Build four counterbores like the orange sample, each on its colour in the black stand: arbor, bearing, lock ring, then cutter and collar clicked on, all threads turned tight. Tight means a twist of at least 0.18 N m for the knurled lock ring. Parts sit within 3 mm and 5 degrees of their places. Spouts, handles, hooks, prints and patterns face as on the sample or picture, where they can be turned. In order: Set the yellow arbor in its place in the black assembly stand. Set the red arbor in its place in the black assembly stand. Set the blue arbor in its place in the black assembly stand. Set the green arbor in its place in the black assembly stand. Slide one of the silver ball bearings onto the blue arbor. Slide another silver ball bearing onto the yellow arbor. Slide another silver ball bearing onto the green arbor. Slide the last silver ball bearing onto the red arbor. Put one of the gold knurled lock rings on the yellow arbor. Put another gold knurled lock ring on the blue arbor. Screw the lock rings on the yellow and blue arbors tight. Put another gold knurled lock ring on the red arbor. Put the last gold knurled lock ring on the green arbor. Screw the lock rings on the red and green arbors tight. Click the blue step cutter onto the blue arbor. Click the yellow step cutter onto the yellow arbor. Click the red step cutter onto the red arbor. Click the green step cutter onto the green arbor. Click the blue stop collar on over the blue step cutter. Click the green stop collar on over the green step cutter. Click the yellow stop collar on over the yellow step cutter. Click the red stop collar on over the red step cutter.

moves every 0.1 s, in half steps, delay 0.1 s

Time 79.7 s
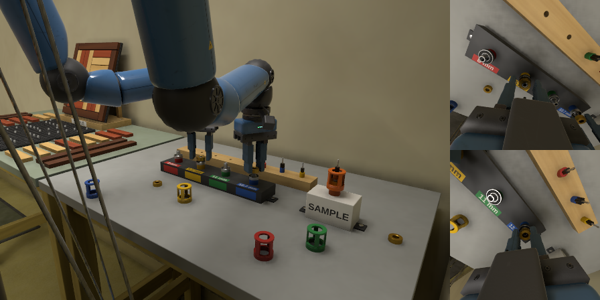C517 R515571439500600500592500538024e482514367 L480572467500600500597500477037e411513428

L500500500500502500462
hold
hold
hold
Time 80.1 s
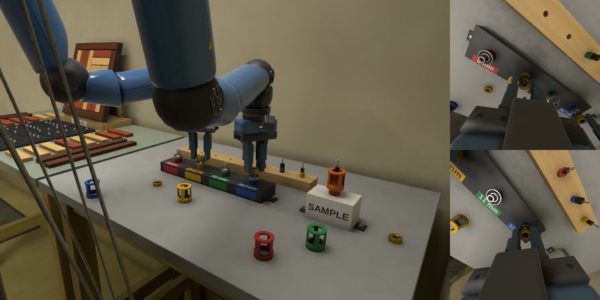C517 R515571439500600500592500538024e482514367 L480572467500600500597500476024e411513428

hold
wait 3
R501508498 L501502498
R501514498500508500500 L501504498500506500500
R500510500500548500500 L500504500500546500500
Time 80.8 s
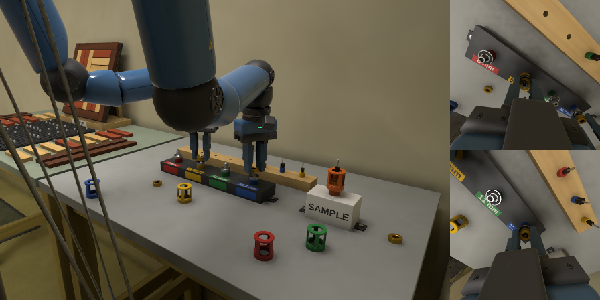C517 R515571439500600500592500538024e482514367 L480572467500600500597500476024e411513428

R500504500500588500500 L500504500500588500500
R500504500500604500500 L500504500500606500500
R500504500500608500500 L500504500500608500500
R500504500500610500500 L500504500500610500500
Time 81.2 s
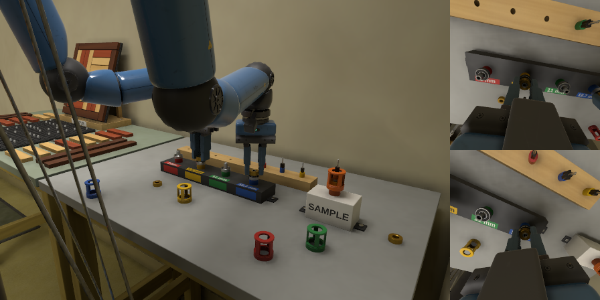C517 R515572439500600500600500494024e482514367 L480572467500600500578500437024e411513428

R500504500500610500500 L500504500500610500500
R500504500500610500500 L500504500500610500500
R500504500500610500500 L500504500500610500500
R500504500500610500500 L500504500500610500500
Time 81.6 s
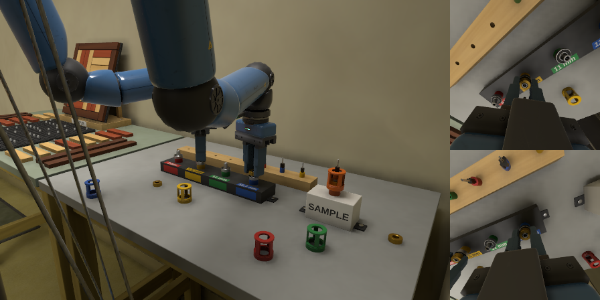C517 R515572439500600500554500416024e482514367 L480572467500600500495500400024e411513428

R500504500500608500500 L500504500500610500500
R500504500500608500500 L500504500500610500500
R500504500500610500500 L499504502500610500500
R500504500500610500500 L499504502500610500500
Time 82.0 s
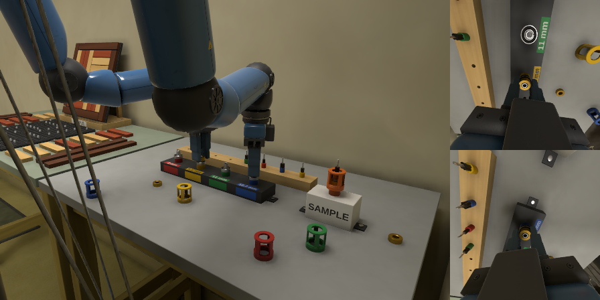C517 R515572439500600500475500403024e482514367 L480572467500600500423500437024e411513428

R500504500500610500500 L499504502500610500500
R500504500500608500500 L499504502500608500500
R500504500498608499500 L499504502500608500500
R500504500498610499500 L500504500500610500500
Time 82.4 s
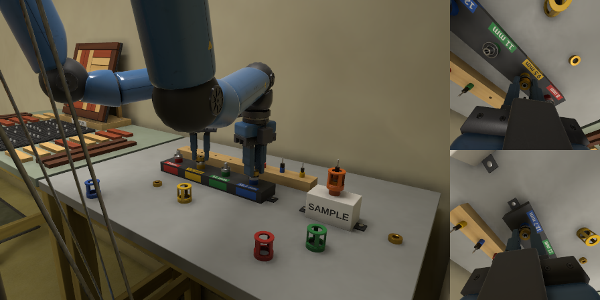C517 R515572439500600500411500454024e482514366 L480572467500600500401500514024e411513428

R500504500500602500510 L500504500500602500510
R500504500500564500509 L500504500500564500509
L500504500500524500500
R500504500500504500500
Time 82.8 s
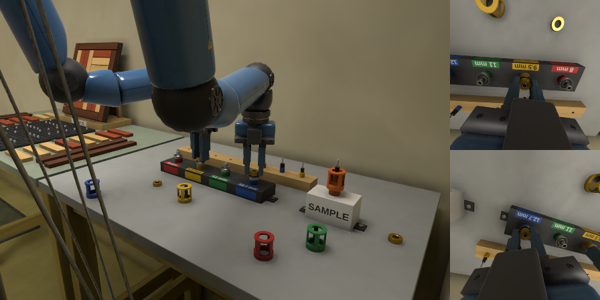C517 R515572439500600500402500520024e482514367 L480572467500600500432500573024e411513428

hold
hold
R500498500500492500500 L500500500500492500500
R500498500500454500500 L500498500500454500500
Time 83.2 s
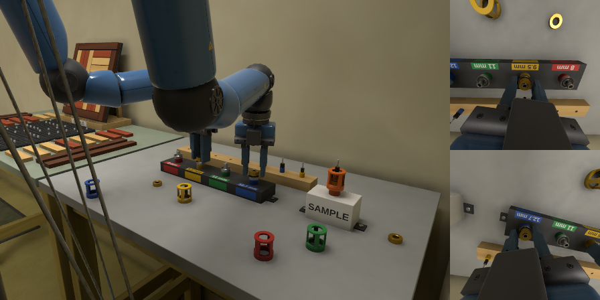C517 R515573439500600500402500522033e482514366 L480573467500600500434500575033e410513428

R500498500500414500500 L500498500500412500500
R500498500500396500500 L500500500500396500500
R500498500500392500500 L500500500500392500500
R500500500500392500500 L500500500500392500500
